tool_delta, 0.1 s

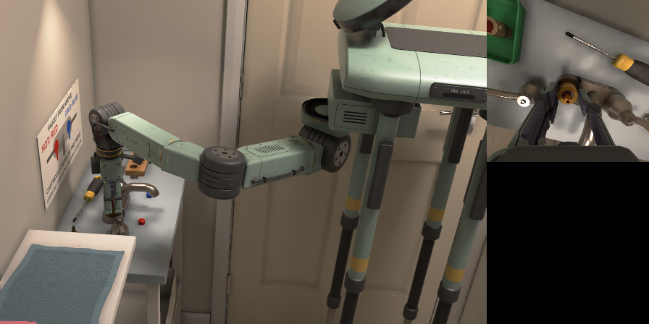R -289 903 1347, 0 100 0, -29 0 96, 35. Camera 954, 3 49 87, 100 -6 0

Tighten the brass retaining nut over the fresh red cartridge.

R500500500500500549496
